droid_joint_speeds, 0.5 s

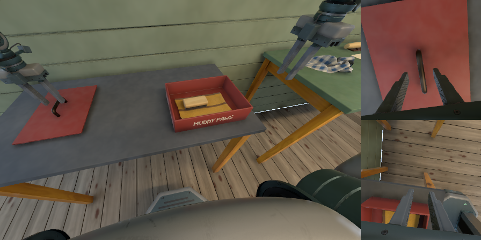R joints 135 73 -113 105 -73 107 -61, 479 -502 201, 0 0 -100, -100 -4 0, 34. L joints 111 56 -113 78 102 -87 21, 651 496 68, -1 0 -100, 3 -100 0, 56. Torso joints 541. Base. Camera 128 -14 460, 61 -11 -79, -18 -98 0

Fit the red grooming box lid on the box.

[0.00, 0.00, 0.00, 0.00, 0.00, 0.00, 0.00, 0.74, -0.06, 0.01, 0.01, 0.02, -0.03, 0.06, 0.01, 0.56, 0.000, 0.000, 0.000, 0.000]
